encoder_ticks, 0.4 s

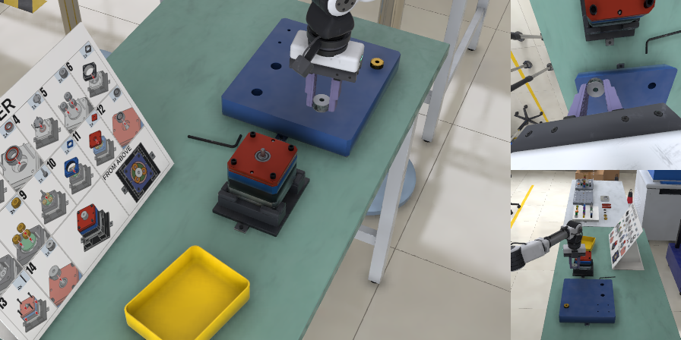R joints 44 107 -86 110 107 -87 139, 690 101 126, 0 1 -100, 96 29 1, 28. Torso joints 614. Camera 203 979 1024, 39 -55 -73, -81 -59 1
2552,3265,1069,3297,3267,1053,3629,28,614

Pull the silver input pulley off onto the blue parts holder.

2637,3232,1010,3354,3211,1107,3738,1,614
